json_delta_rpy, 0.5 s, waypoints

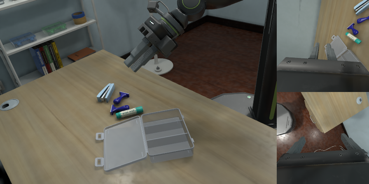R 597 3 382, 13 33 -94, 91 33 25, 110. L 466 553 201, 76 33 -56, -35 -51 -78, 22. Camera 355 1134 515, 15 -81 -56, -99 -9 -14

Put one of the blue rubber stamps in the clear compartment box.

{"right": {"position": {"x": -0.3, "y": 0.2, "z": -0.2}, "rotation": {"roll": 0.1, "pitch": 0.0, "yaw": 0.0}}, "left": {"position": {"x": 31.7, "y": -61.4, "z": -30.0}, "rotation": {"roll": -32.4, "pitch": 12.1, "yaw": 25.1}}}
